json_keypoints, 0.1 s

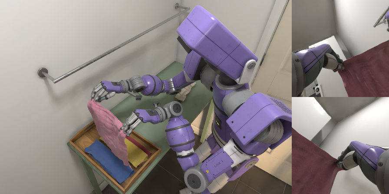R 567 -208 349, 86 20 -47, 46 11 88, 0, tips 14 43 124, 22 51 126, 4 49 126, -13 47 122. L 465 -7 350, 85 23 -47, -43 -18 -88, 0, tips 16 -42 126, 23 -52 126, 5 -48 126, -13 -47 122. Base. Camera 501 494 972, -18 -72 -68, -97 26 -2
{"right": {"points": [464.2, -232.3, 405.6, 562.7, -208.9, 340.3, 571.8, -206.8, 357.9], "thumb": [14.5, 42.9, 124.0], "index": [22.3, 51.0, 125.8], "middle": [4.0, 49.4, 126.3], "ring": [-12.8, 46.8, 121.6]}, "left": {"points": [362.2, -34.7, 405.6, 460.5, -9.1, 340.9, 469.1, -5.4, 358.6], "thumb": [15.7, -41.8, 125.9], "index": [22.6, -52.3, 126.3], "middle": [4.8, -47.6, 125.9], "ring": [-12.8, -46.7, 121.8]}, "base": [0.0, 0.0, 0.000]}

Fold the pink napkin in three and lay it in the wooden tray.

{"right": {"points": [478.8, -239.5, 417.5, 567.3, -217.5, 338.9, 579.0, -214.7, 355.5], "thumb": [16.6, 57.4, 118.3], "index": [20.0, 41.0, 122.3], "middle": [4.5, 42.6, 123.2]}, "left": {"points": [361.0, -50.9, 417.5, 449.7, -26.7, 339.7, 460.3, -21.9, 356.0], "thumb": [16.6, -62.0, 119.2], "index": [20.3, -40.1, 122.1], "middle": [4.8, -42.8, 123.4]}}
